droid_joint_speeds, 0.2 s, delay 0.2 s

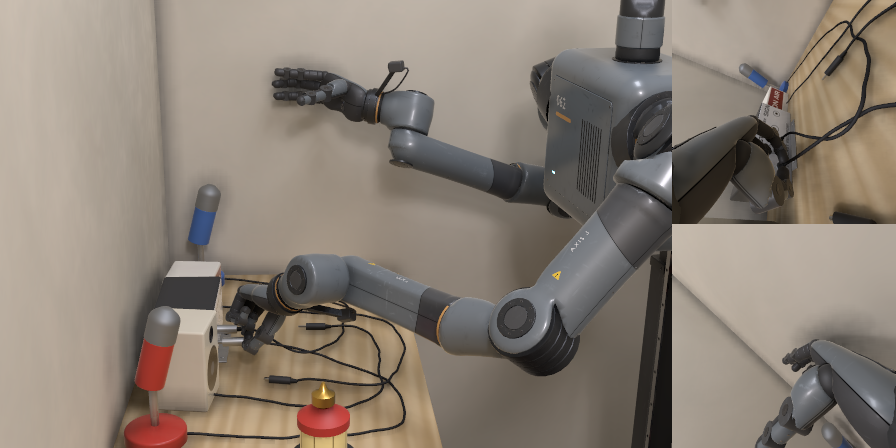R joints -24 32 14 135 -29 -32 144, 494 -430 392, 97 24 3, 23 -96 16, 96, tips 17 -13 122, 29 106 124, 6 107 125, -18 107 121. L joints 38 14 -56 81 27 -35 -19, 614 -126 41, 49 -8 -87, -20 96 -20, 0, tips 17 -35 108, 25 -53 108, 6 -45 63, -14 -43 57. Torso joints 682. Camera 693 1315 735, -15 -93 -32, -99 16 0

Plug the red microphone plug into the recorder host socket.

[0.03, 0.01, -0.02, -0.02, 0.00, -0.01, 0.00, 0.00, 0.000, 0.000, 0.000, 0.000, 0.000, 0.000, 0.000, 0.000, 0.000, 0.000, 0.000, 0.000, 0.10, -0.02, -0.01, -0.15, 0.11, 0.07, -0.06, 1.00, 0.000, 0.000, 0.000, 0.000, 0.000, 0.000, 0.000, 0.000, 0.000, 0.000, 0.000, 0.000, 0.000]
